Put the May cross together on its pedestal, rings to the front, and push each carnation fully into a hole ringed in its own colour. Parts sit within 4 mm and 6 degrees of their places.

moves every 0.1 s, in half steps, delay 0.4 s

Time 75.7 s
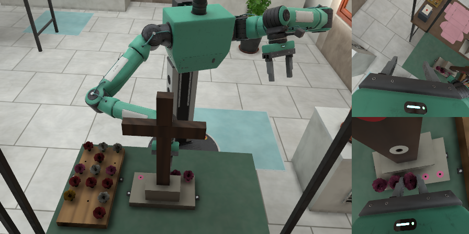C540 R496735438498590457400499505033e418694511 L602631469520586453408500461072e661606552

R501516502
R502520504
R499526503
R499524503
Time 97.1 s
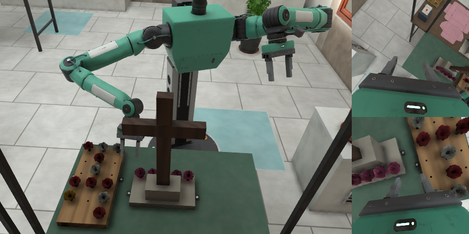C540 R455729456492590457401500516054e386665536 L602631469520586453408500461072e661606552

R474536535503506501500
R489532517
R497516506500502500500
hold
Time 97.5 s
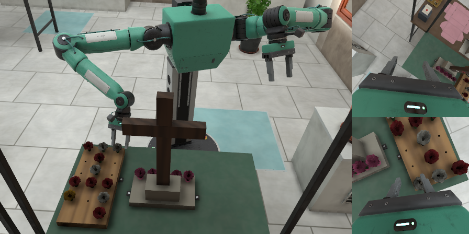C540 R442731471488590458404500527054e381643544 L602631469520586453408500461072e661606552

hold
hold
R501498502
R501504502
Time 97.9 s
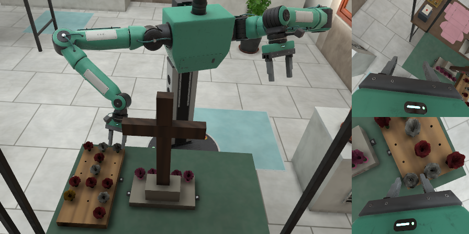C540 R438737475487590459405500530054e381640545 L602631469520586453408500461072e661606552

R501516502
R502522504
R502524504501498502500
R502518504
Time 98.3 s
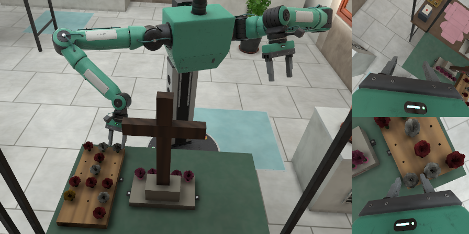C540 R439737475487590459405500530054e381640545 L602631469520586453408500461072e661606552

R501508502500500500500
hold
hold
R502496504500500500473
